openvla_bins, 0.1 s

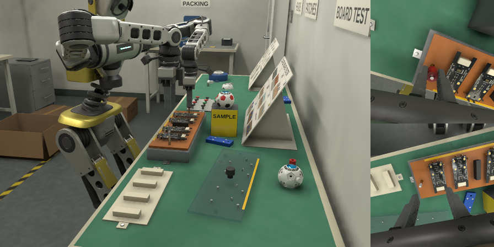R -49 -69 1123, 0 94 33, 19 -33 93, 51. L 17 -84 1443, 0 94 33, -7 33 -94, 18. Base. Camera 1291, 0 -94 -33

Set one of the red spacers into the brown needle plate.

128 128 128 128 128 128 118 128 132 129 128 128 128 29 128 128 128
